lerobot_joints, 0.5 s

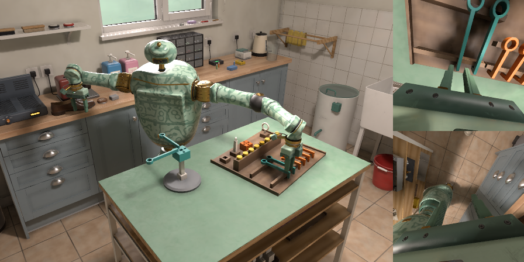R joints 140 89 -102 128 165 -143 98, 336 -392 185, -2 0 -100, 1 -100 0, 60. L joints 102 81 -89 47 125 -112 -113, 394 728 69, 0 0 -100, -90 43 0, 24. Torso joints 252. Base. Camera 1688 721 904, -84 -28 -47, -31 95 -1
{"right_j1.pos": 140.3, "right_j2.pos": 88.8, "right_j3.pos": -102.3, "right_j4.pos": 128.1, "right_j5.pos": 165.0, "right_j6.pos": -143.3, "right_j7.pos": 98.4, "right_grip.pos": 54, "left_j1.pos": 101.9, "left_j2.pos": 80.8, "left_j3.pos": -88.5, "left_j4.pos": 47.2, "left_j5.pos": 125.3, "left_j6.pos": -111.7, "left_j7.pos": -113.0, "left_grip.pos": 22, "t1.pos": 251.6, "forward.pos": 0.0, "left.pos": 0.0, "turn_left.pos": 0.0}

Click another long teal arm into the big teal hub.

{"right_j1.pos": 140.3, "right_j2.pos": 88.8, "right_j3.pos": -102.4, "right_j4.pos": 128.1, "right_j5.pos": 165.0, "right_j6.pos": -143.3, "right_j7.pos": 98.4, "right_grip.pos": 54, "left_j1.pos": 100.4, "left_j2.pos": 80.7, "left_j3.pos": -88.8, "left_j4.pos": 47.1, "left_j5.pos": 125.3, "left_j6.pos": -109.6, "left_j7.pos": -113.9, "left_grip.pos": 22, "t1.pos": 251.6, "forward.pos": 0.1, "left.pos": 0.0, "turn_left.pos": 0.0}
